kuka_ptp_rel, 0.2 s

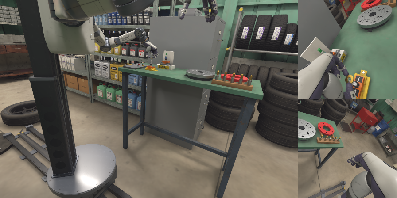R joints 91 56 -57 105 72 -97 42, 556 -286 1214, 0 0 -100, 100 0 0, 96, tips 15 -12 123, 21 106 124, 4 106 125, -13 107 122, -28 104 102. L joints 27 57 -18 112 55 -76 32, 543 326 973, -2 -15 -99, -100 1 2, 10, tips 17 -26 107, 19 -58 108, 6 -45 64, -10 -42 57, -22 -41 52. Torso joints 718. Base. Camera 230 -903 1129, 22 90 -38, 97 -22 5

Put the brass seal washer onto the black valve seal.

R: PTP_REL {A1 -0.03, A2 -0.02, A3 -0.02, A4 -0.09, A5 -0.02, A6 0.05, A7 -0.06}
L: PTP_REL {A1 -0.67, A2 -0.02, A3 -0.07, A4 -0.10, A5 -0.34, A6 0.67, A7 -0.05}
L: GRIP(0.0)
